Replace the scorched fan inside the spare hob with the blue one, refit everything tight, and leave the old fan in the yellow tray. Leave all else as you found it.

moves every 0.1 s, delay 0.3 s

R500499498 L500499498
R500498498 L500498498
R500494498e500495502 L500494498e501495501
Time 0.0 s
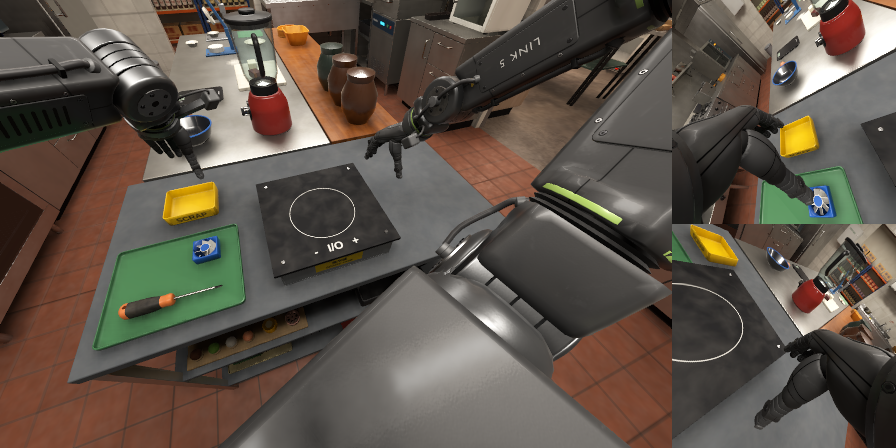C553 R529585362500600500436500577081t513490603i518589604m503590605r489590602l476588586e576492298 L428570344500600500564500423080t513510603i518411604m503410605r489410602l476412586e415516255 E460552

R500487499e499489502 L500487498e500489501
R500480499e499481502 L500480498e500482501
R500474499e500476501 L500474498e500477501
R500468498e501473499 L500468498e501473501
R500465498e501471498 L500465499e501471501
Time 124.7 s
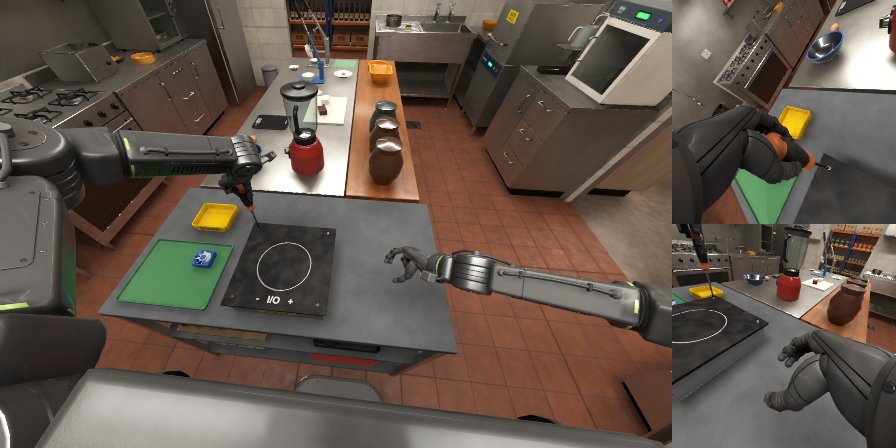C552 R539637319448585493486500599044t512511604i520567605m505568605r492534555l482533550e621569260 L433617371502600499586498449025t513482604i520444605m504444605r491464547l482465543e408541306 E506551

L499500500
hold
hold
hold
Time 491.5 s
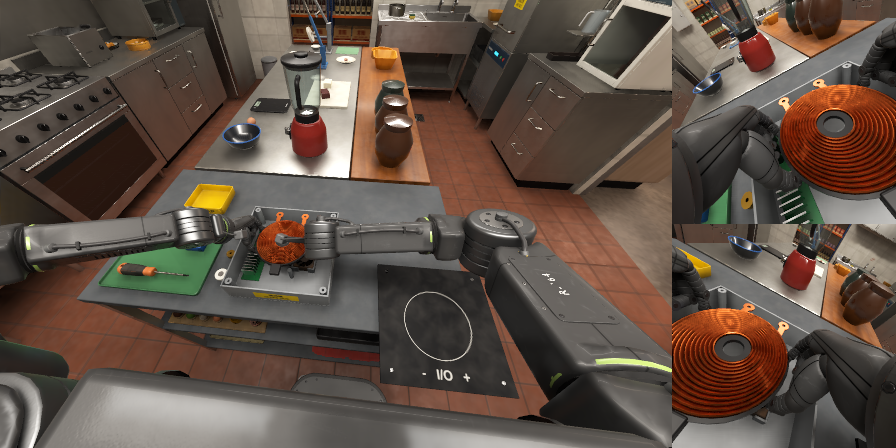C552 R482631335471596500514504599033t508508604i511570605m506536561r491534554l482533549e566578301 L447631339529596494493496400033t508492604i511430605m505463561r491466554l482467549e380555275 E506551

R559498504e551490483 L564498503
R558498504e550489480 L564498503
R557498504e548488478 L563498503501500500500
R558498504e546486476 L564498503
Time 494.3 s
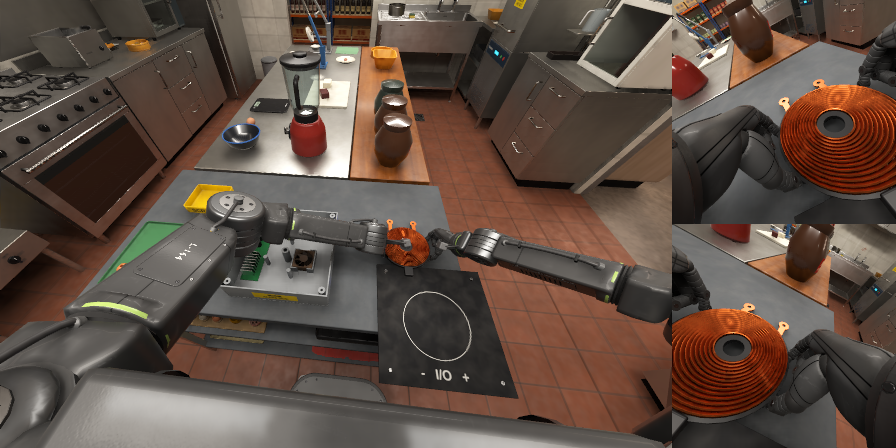C552 R573651343470595501513503599033t508508604i511570605m506536561r491534554l482533549e618570265 L538651347528596495493497400033t508493604i511430605m505463561r491466554l482467549e454579312 E506552

hold
hold
R501500499t505502500 L496500498t505498500
R506499498t505500500i502500500 L491499499t505500501i502500501l501500500e494496502
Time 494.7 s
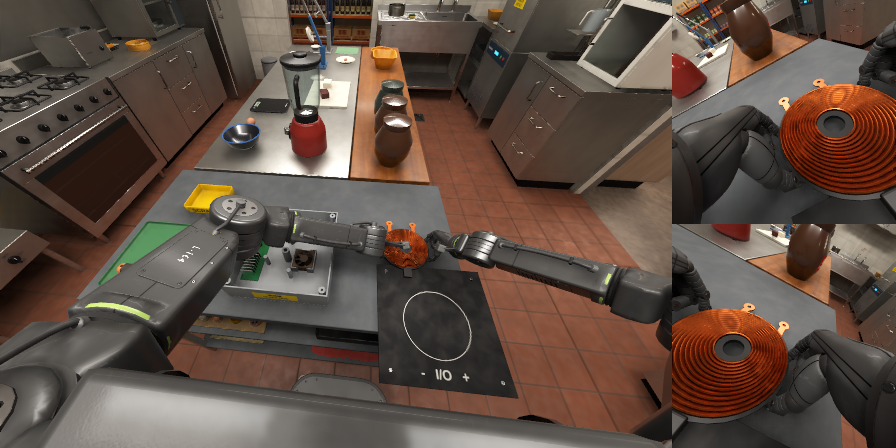C552 R573653343470595501513503599033t508508604i511570605m506536561r491534554l482533549e617572265 L538653347528596495493497400033t508493604i511430605m505463561r491466554l482467549e455581312 E506551

R510497498t504497500i501503500m500500501r500500501 L487497499t504503501i501497501m500500501r500500501
R512493498t503495501i500506500l500500501 L486493500t503505501i500495500l501500501
R510482498 L487482501t501504500l500500501
R507471498 L491471500
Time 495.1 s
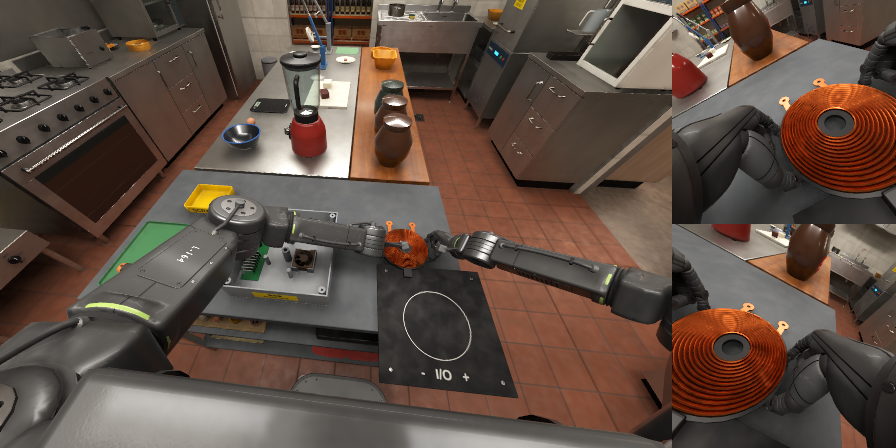C552 R573653343470595501513503599032t510508604i512570605m506536561r491534554l482533549e618571265 L537653347529596495493497400033t510492604i512430605m505463561r491466554l482467549e454580312 E506552

R504462498 L493462499
R503460498e508477494 L495460499e491476508
R501470498 L497470499
hold
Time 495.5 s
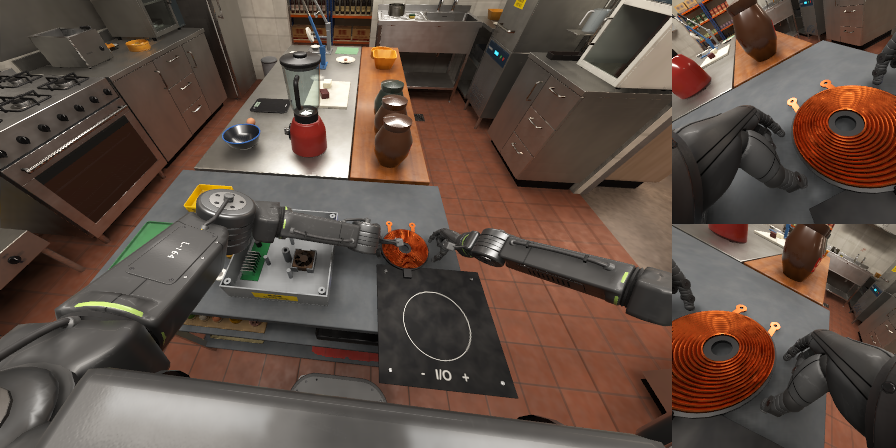C552 R577649343470595501513503599040t513503605i512575605m506536562r491534555l482533550e619568263 L534649347529596495493497400040t512497605i513425605m505463562r491466555l482467550e450577313 E506551

hold
hold
hold
hold
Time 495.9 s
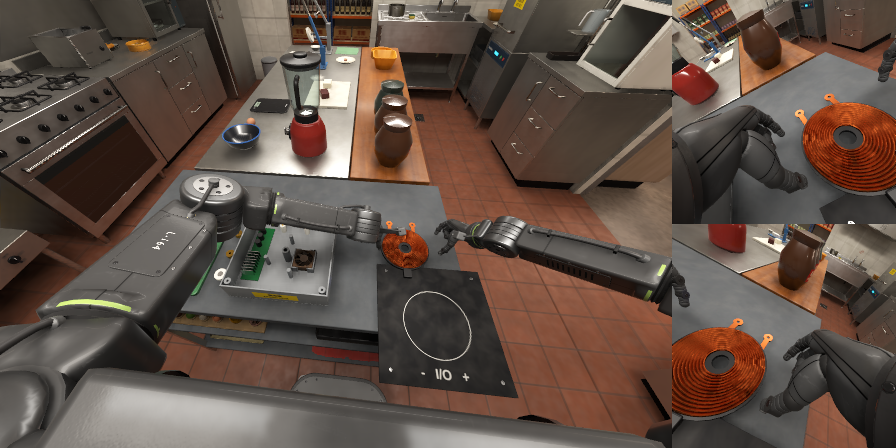C552 R578639343469595501513503599040t513503605i512575605m506536562r491534555l482533550e622562261 L533639347529596495493497400040t512497605i513425605m505463562r491466555l482467550e447571315 E506552

hold
L498499499
R498498499
L497499499
R497498499
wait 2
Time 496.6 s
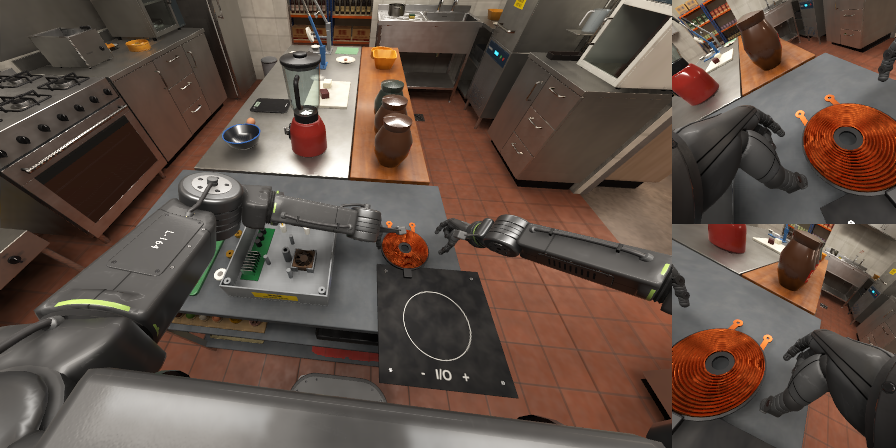C552 R578638343469595501513503599040t513503605i512575605m506536562r491534555l482533550e622562261 L533638347528596495493497400040t512497605i513425605m505463562r491466555l482467550e447571315 E506552

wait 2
Li500499500m500500501
Lt500503500i502495500m499500510
Lt500508500i504490500m499491528
Lt500512499i506488499m499467540
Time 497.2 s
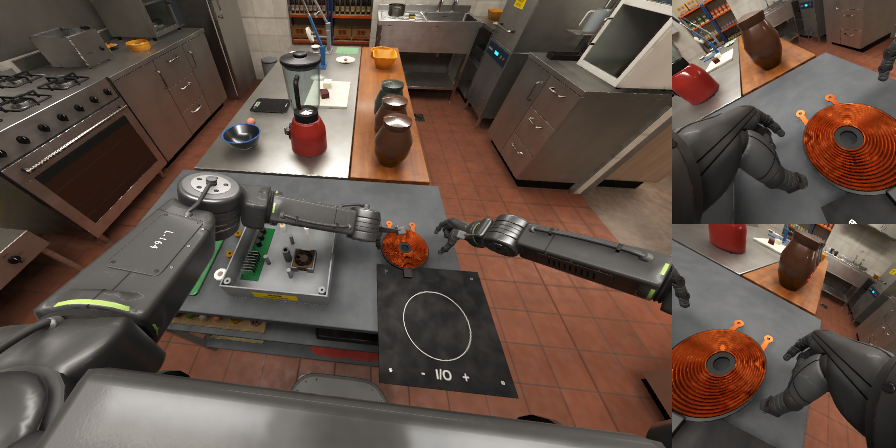C552 R577638343469595501513503599040t513503605i512575605m506536562r491534555l482533550e622562261 L532638347528596495493497400040t512497605i513425605m505463562r491466555l482467550e447571315 E506552

Lt500511499i506491499m501449533
Lm501456516
Lm501474502
hold
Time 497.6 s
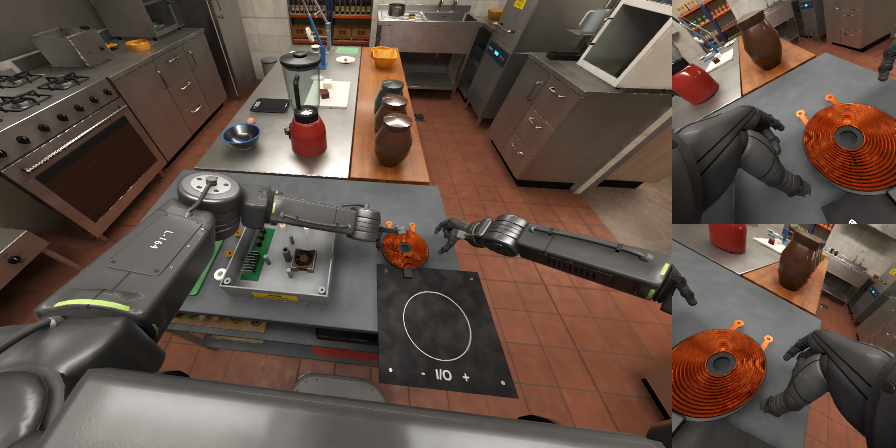C552 R577638343469595501513503599040t513503605i512575605m506536562r491534555l482533550e622562261 L532638347528596495493497400063t512506604i517414605m504447597r491466555l482467550e447571315 E506552

hold
R484490485500498501500 L497480498500500501500t500495501i500505501m500504500
R468480471501495503500 L492463495500500503500i500505501m500505500
R455472459502493505500 L480462486502501509500t500494501i500501500m500501500l500500499e487471505
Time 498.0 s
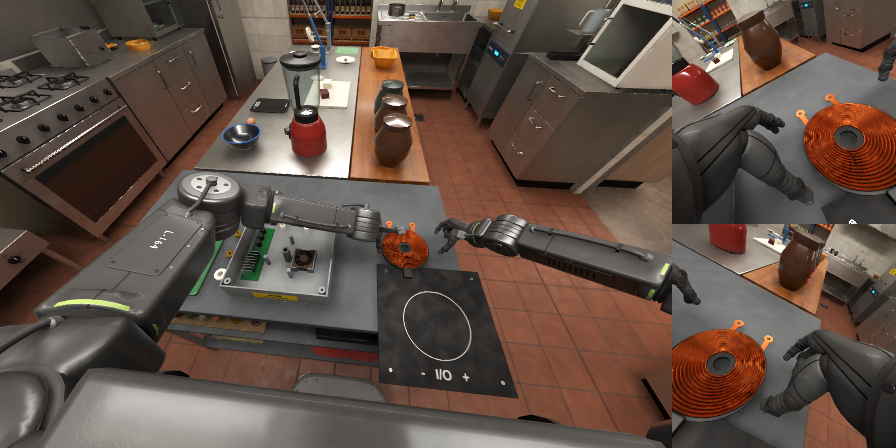C552 R577638343469595501513503599040t513503605i512575605m506536562r491534555l482533550e622562261 L532638347528596495493497400080t512511603i520411604m505411605r491466555l482467550e447571315 E506552

R450469454502493506500 L468474477503502516500t500498500i500498499m500502500l501500500e490468505
R448469453502492507500 L458487471503503522500i500498499e495460505
R447469453501492507500 L453495469503503525500t500501500i500502500e503452504
R448469454501492507500 L450498468504502526500i500498499e510446502
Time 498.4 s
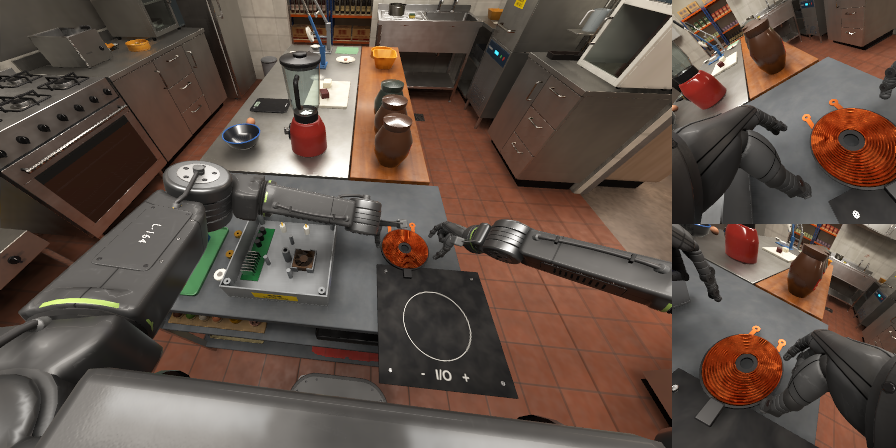C552 R568633334466594501508502600040t513503605i512575605m506536562r491534555l482533550e623561257 L529629345523597496493497400076t513505604i520418607m505414605r491466555l482467550e444566316 E506551

R450470456501492507500 L451499470504502525500e513454500
R464479467 L463500477503501519500
R479487480 L477499487
hold
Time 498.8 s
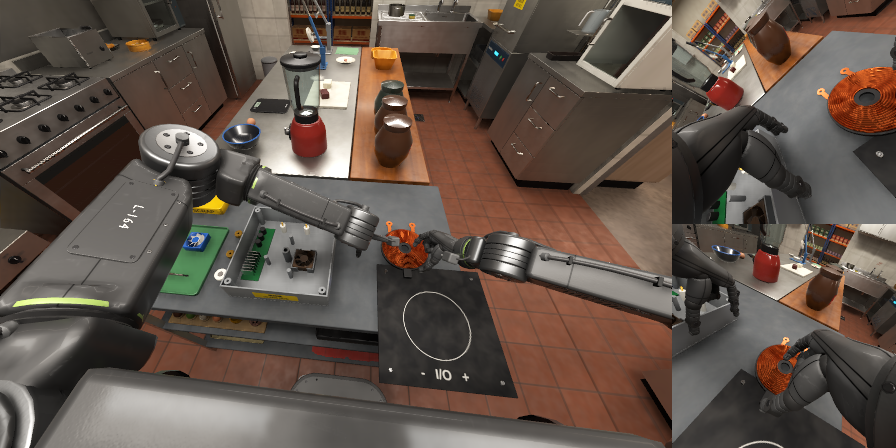C552 R551623320460592499500501600040t513503605i512575605m506536562r491534555l482533550e625560252 L514627336498600500490500401074t513506604i519421607m505416605r491466555l483467550e444552318 E506551

R496498497500499501500 L496500498
hold
hold
hold
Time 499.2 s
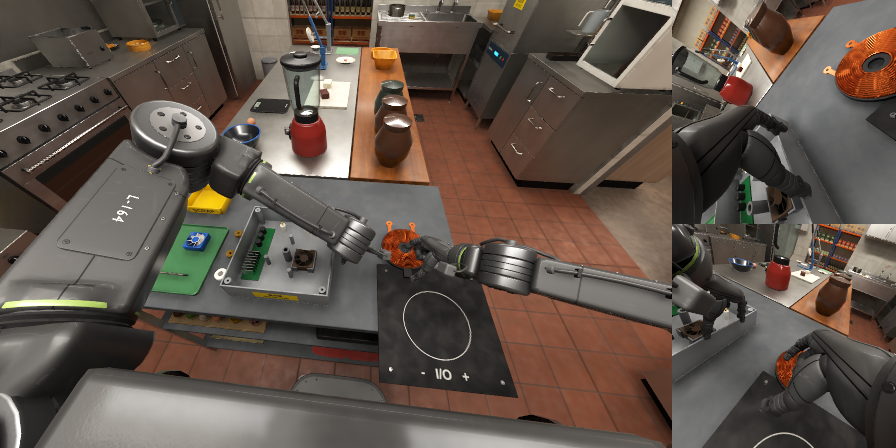C552 R545618314457590498496500600040t513503605i512575605m506536562r491534555l482533550e626560252 L506627332486599502489501401075t513506604i519420607m505416605r491466555l483467550e446545318 E506552

hold
B500504500
B500516500
B499532500
B499544500
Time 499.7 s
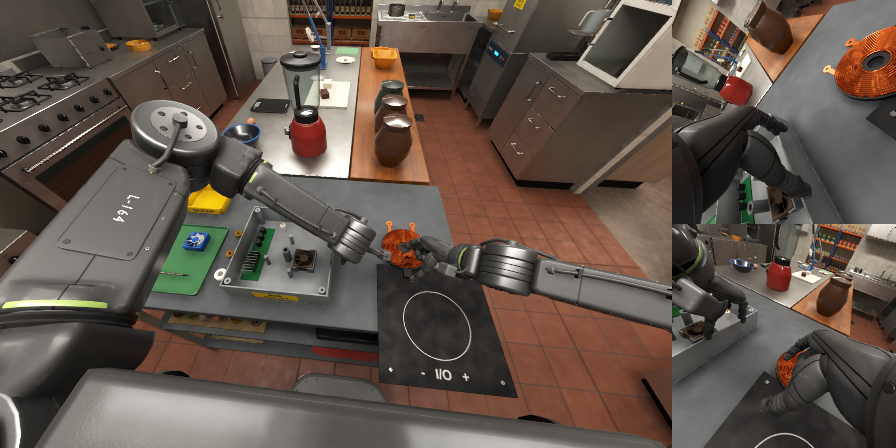C552 R544618314456590498496500600040t513503605i512575605m506536562r491534555l482533550e626560251 L506627332485599502489500401075t513506604i519420607m505416605r491466555l483467550e446544318 E506552

B499550500
B500549501
B500541501
B500527500
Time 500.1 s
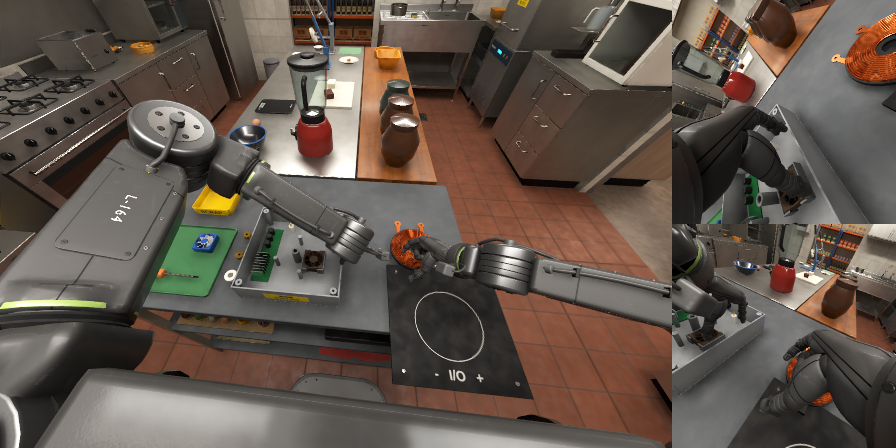C552 R543618314456590498496500600040t513503605i512575605m506536562r491534555l482533550e623560252 L505627332485599502490500401075t513506604i519420607m505416605r491466555l483467550e442544318 E506552

hold
hold
hold
hold
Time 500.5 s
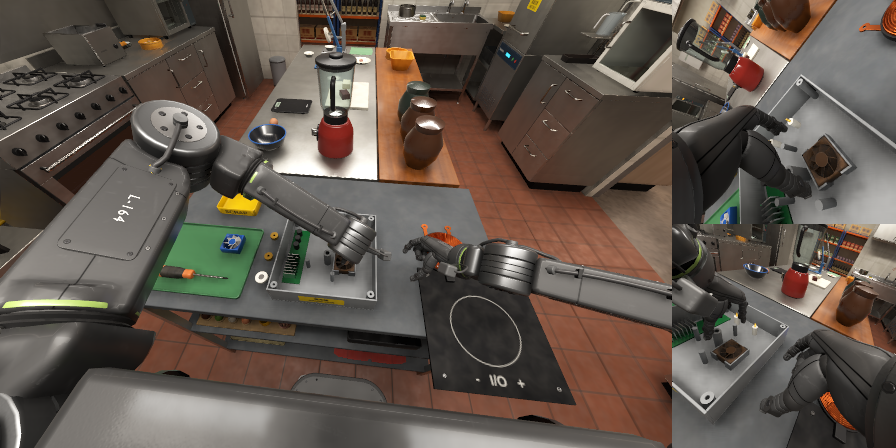C552 R545618314457590498496500600040t513503605i512575605m506536562r491534555l482533550e629560251 L508627332486599502489500401075t513506604i519420607m505416605r491466555l483467550e449544317 E506551

hold
hold
hold
hold
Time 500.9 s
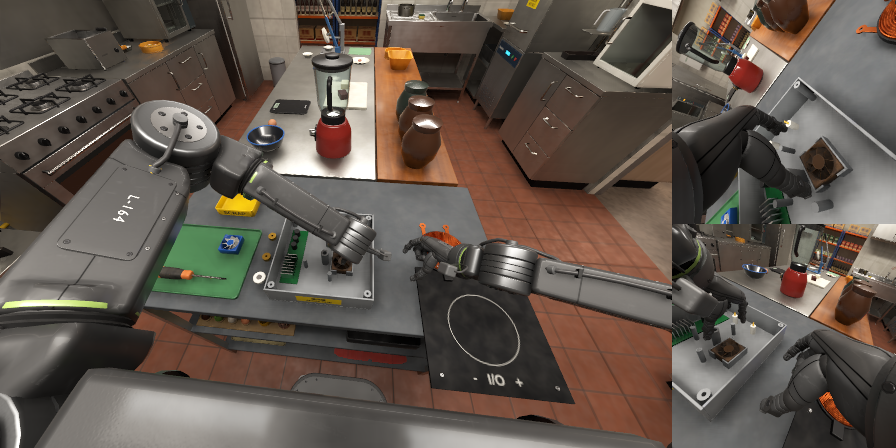C552 R544619314456590498496500600040t513503605i512575605m506536562r491534555l482533550e624560252 L506627332485599502489500401075t513506604i519420607m505416605r491466555l483467550e444544318 E506552

hold
hold
hold
hold
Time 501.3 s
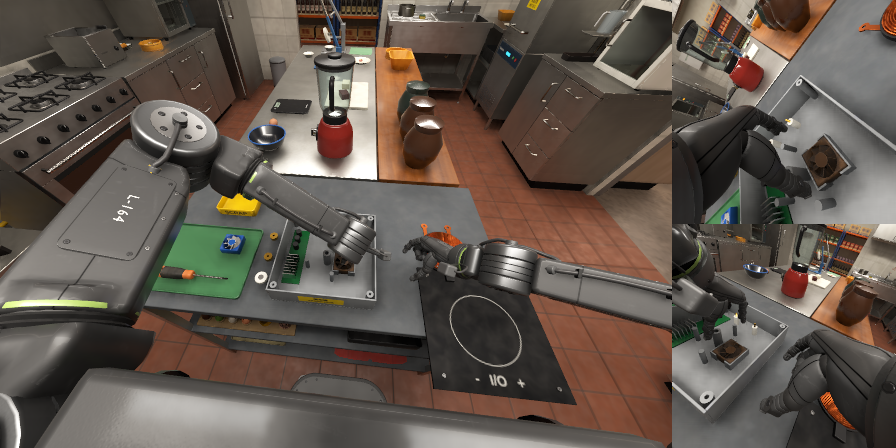C552 R544618314457590498496500600040t513503605i512575605m506536562r491534555l482533550e626560251 L507627332485599502489500401075t513506604i519420607m505416605r491466555l483467550e446544318 E506551

L498512499
L499525499
L499534499
L499535500
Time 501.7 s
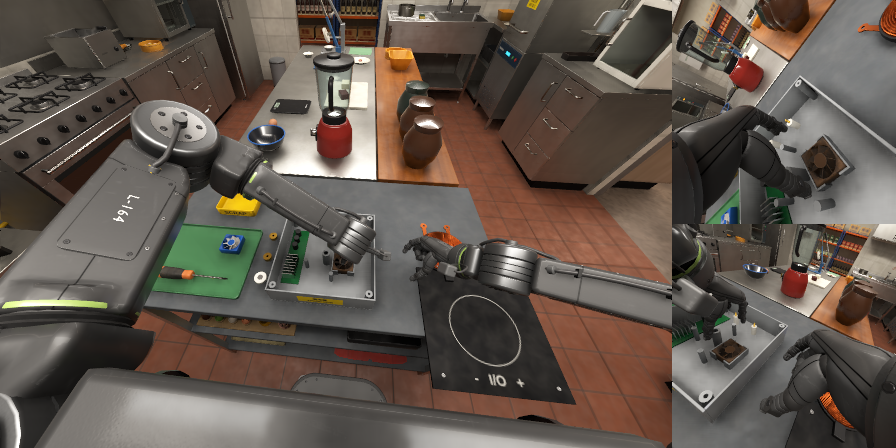C552 R544618314456590498496500600040t513503605i512575605m506536562r491534555l482533550e626560251 L506627332485599502489500401075t513506604i519420607m505416605r491466555l483467550e446544318 E506552

L498532500e506521500
L498527499500500499500e505516500
L498523499
L499520499
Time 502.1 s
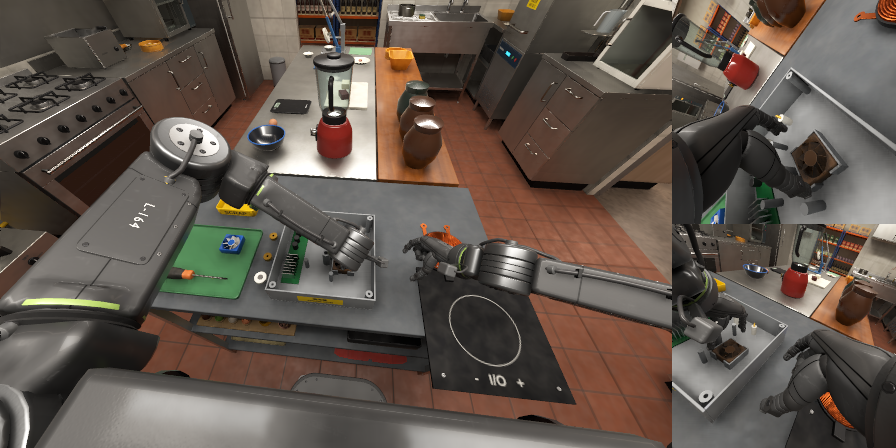C552 R544618314456590498496500600040t513503605i512575605m506536562r491534555l482533550e626560251 L506636332485599502489500401075t513506604i519420607m505416605r491466555l483467550e447551318 E506552

L499518499
L499517499
L499512499
hold
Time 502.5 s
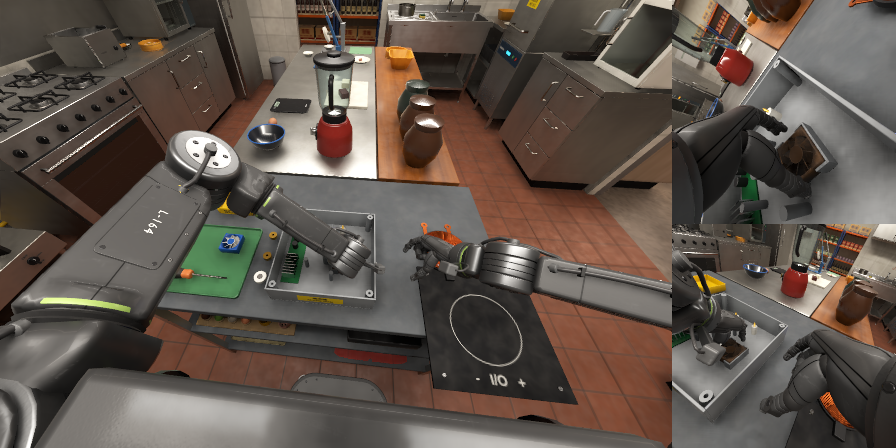C552 R544617314456590498496500600040t513503605i512575605m506536562r491534555l482533550e626560251 L506643332485599502489500401075t513506604i519420607m505416605r491466555l483467550e449555318 E506552

hold
hold
hold
Lt500493500i501498498m500506500
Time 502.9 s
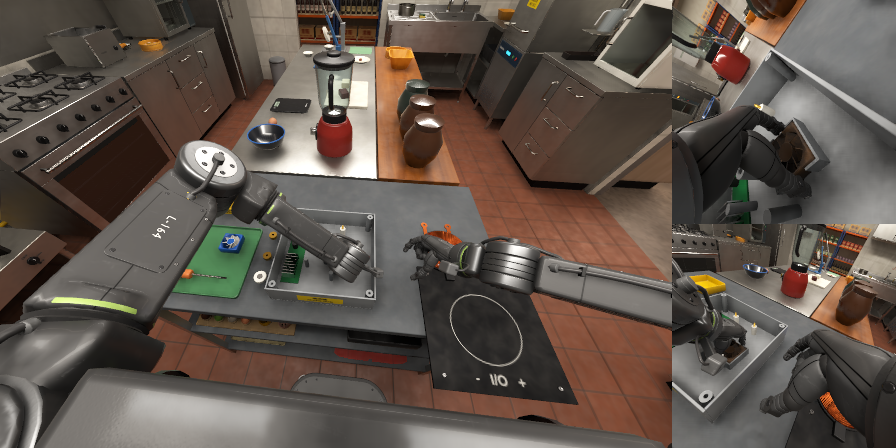C552 R544617314456590498496500600040t513503605i512575605m506536562r491534555l482533550e626560251 L506648332485599501489500401075t513506604i519420607m505416605r491466555l483467550e450559318 E506552

L499499499t500488500i501503498m500511500
Lt500487500i500505498m500512500
Lt500489500i500508499m500511500
Lt500499500i500505500m500501500
Lt500492500i500502501m500503500l500500499
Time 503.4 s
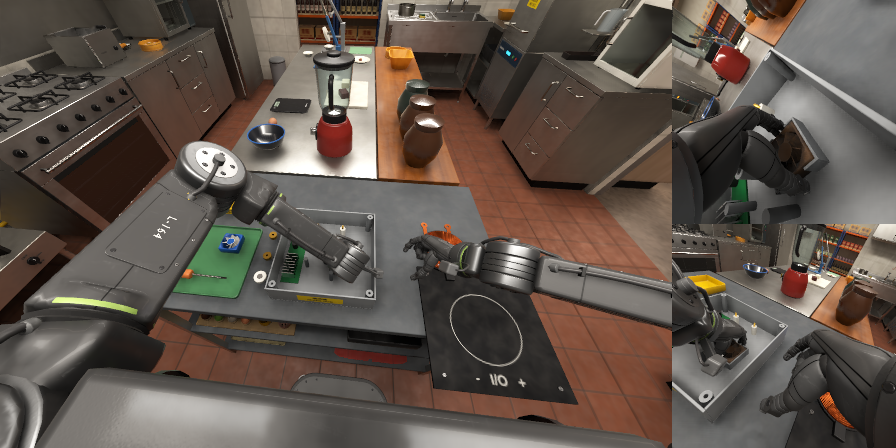C552 R544617314456590498496500600040t513503605i512575605m506536562r491534555l482533550e626560251 L506648332485599502489500401066t513500605i520420606m505421605r491466555l483467550e450559318 E506552

Lt500482499i499505501m500507499r500500497l500500498
Lt501476497i499508500m500511498
Lt501477498l501500498
Lt501477497i500509499m500512498r500500498l501500498
Lr500500498
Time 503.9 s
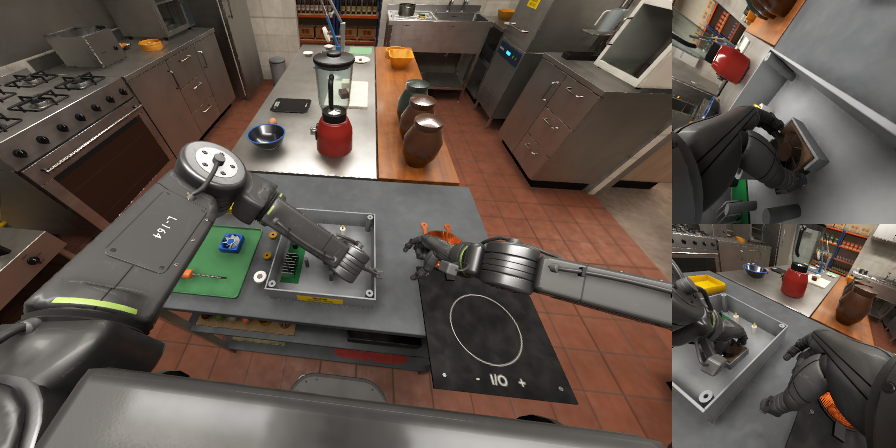C552 R544617314456590498496500600040t513503605i512575605m506536562r491534555l482533550e626560251 L506648332485599502489500401056t513495604i520426606m505426605r491466555l482467549e450559318 E506551

Lr500500498l500500498
Li499509500r500500498l500500498
hold
Lr500500498l500499498
L499496499
L499490499
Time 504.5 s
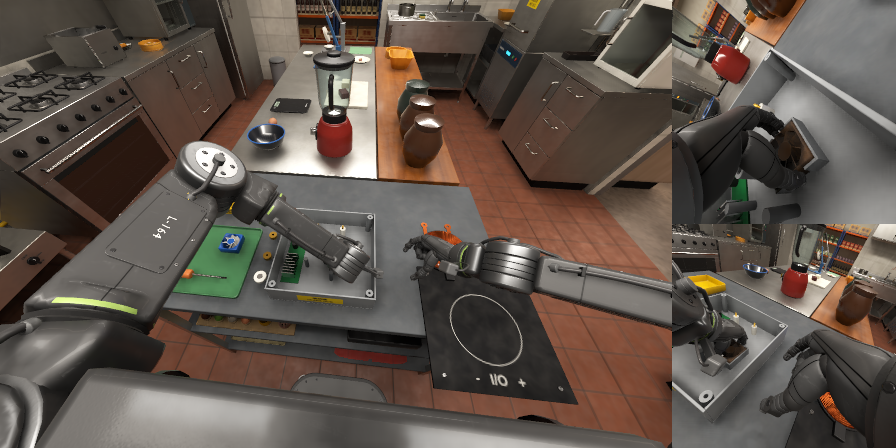C552 R544617314456590498496500600040t513503605i512575605m506536562r491534555l482533550e626560251 L506648332485599501489500401055t513494605i520426605m505426605r492466550l482467545e450559318 E506552

L499483499r500499499l500499499
L499479500
L499475500
L500470500e495479501
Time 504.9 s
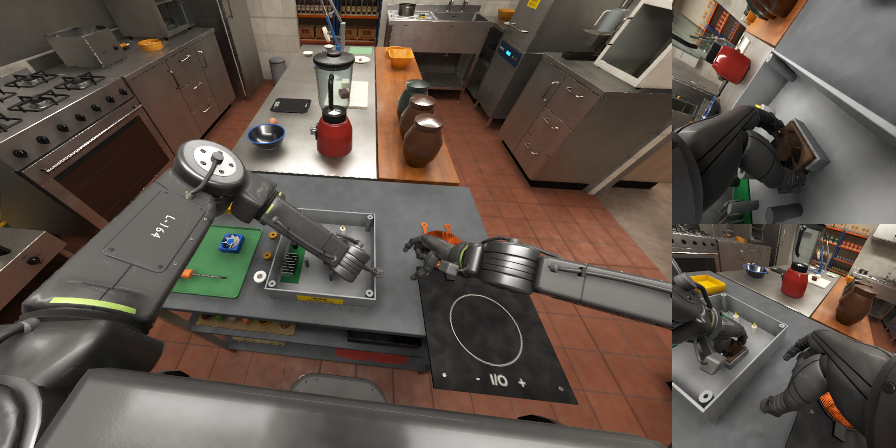C552 R544617314456590498496500600040t513503605i512575605m506536562r491534555l482533550e626560251 L506646332486599502489500401055t513494605i520426605m505426605r492466549l482466544e449558318 E506552

L499464499t502478497r500499499l500499499e494474500
L498460499e494472499
L491462504e488467498
L480468512e482464496
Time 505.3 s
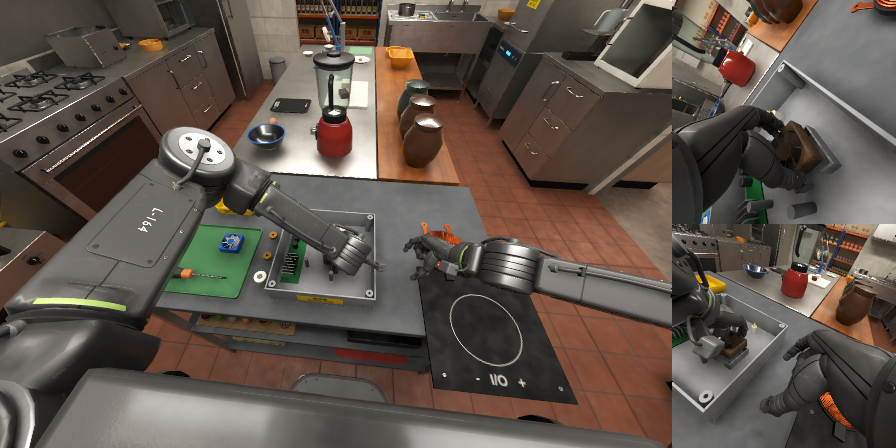C552 R544617314456590498496500600040t513503605i512575605m506536562r491534555l482533550e626560251 L506638332486599502489500401055t513493605i520426605m505426605r492465548l482465543e448553318 E506552

L466478522e472469494
L454488530e458482492
L445494535e449493490
L441497538t500478497r499499500e442504487
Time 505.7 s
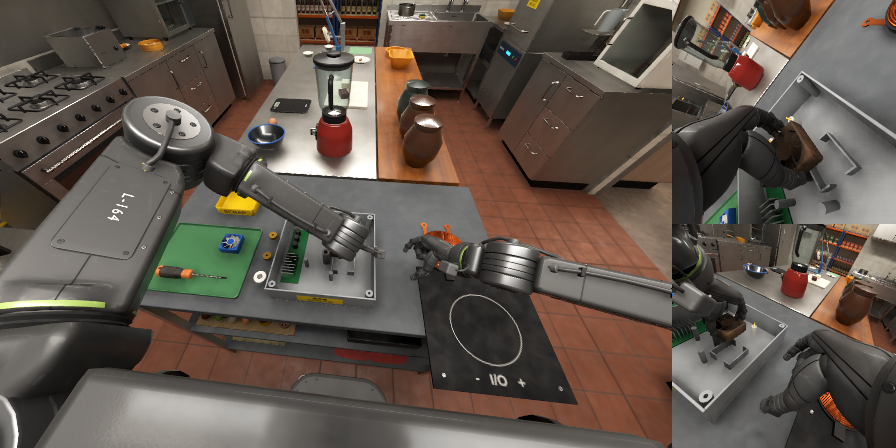C552 R544617314456590498496500600040t513503605i512575605m506536562r491534555l482533550e626560251 L503627334486599502489500401055t514493605i520426605m505426605r492465547l482465542e444543318 E506551

L440499539e439513484
L440499539e441519481
L439500539e446520479
L438500539e455513479
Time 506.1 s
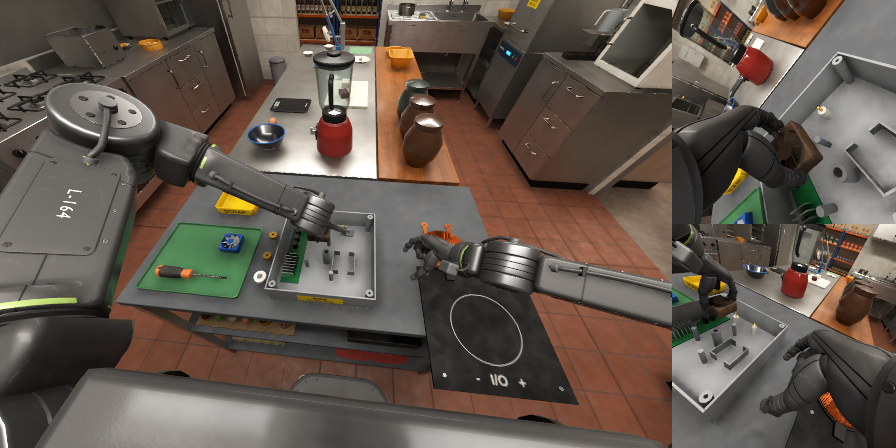C552 R544617314456590498496500600040t513503605i512575605m506536562r491534555l482533550e626559251 L487625346486599501489500401055t514493605i520426605m505426605r492464547l482465542e429538315 E506551

L438500539e461512479
L439499540e468512481
L439499539e475510484
L440500539e482507488
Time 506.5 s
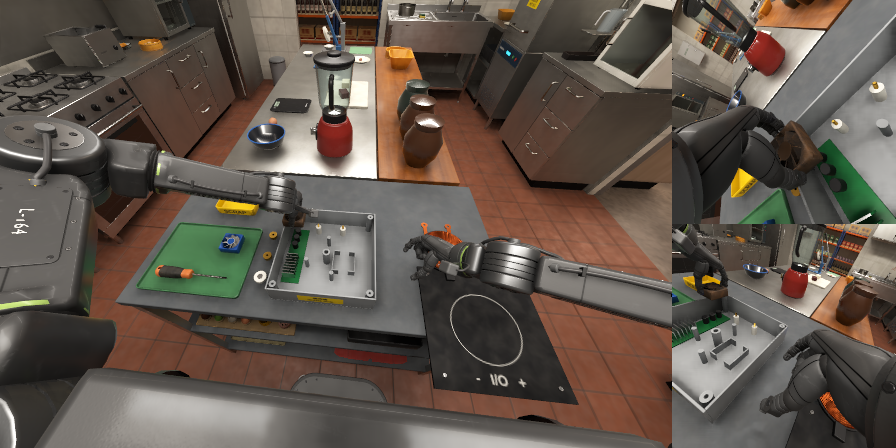C552 R544617314456590498496500600040t513503605i512575605m506536562r491534555l482533550e626560251 L468625359486599501489499401055t513493605i520426605m505426605r491464547l482465542e412544308 E506551

L440501539501499500500e489503492
L441504539501496501500
L440507539501493501500
L442508539501492500500t499478497i500509500
